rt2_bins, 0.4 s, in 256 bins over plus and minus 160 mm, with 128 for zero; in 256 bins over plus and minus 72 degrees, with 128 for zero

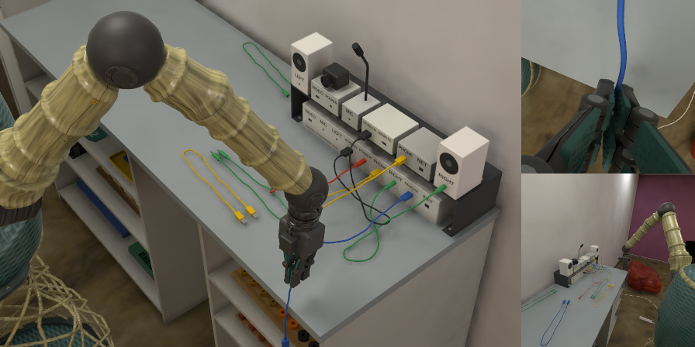R 477 -633 938, -13 -2 -99, 9 -100 0, 3. Base. Camera -214 -1402 2202, 45 57 -68, 76 -65 -4

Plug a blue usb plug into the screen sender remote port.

0 147 133 188 128 128 128 255 128 128 128
